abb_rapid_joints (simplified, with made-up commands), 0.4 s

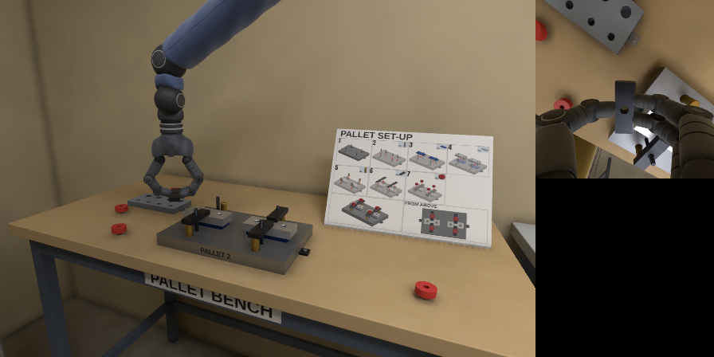R joints 98 37 -124 114 -60 -6 -121, 659 -199 947, 1 0 -100, 25 -97 0, 22, tips 0 -23 158, 15 21 160, -15 22 160. Torso joints 869. Base. Camera -188 -543 1239, 96 10 -26, 10 -99 1
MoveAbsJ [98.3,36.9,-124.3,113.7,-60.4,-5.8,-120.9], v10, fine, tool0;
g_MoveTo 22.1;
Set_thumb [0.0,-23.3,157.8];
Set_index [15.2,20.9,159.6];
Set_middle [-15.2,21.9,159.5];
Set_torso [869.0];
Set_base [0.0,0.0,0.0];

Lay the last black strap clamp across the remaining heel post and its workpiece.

MoveAbsJ [101.2,46.2,-124.5,114.7,-62.8,-4.0,-108.7], v300, fine, tool0;
g_MoveTo 7.3;
Set_thumb [0.0,-10.4,151.4];
Set_index [15.2,10.5,154.9];
Set_middle [-15.2,11.4,154.9];
Set_torso [872.0];
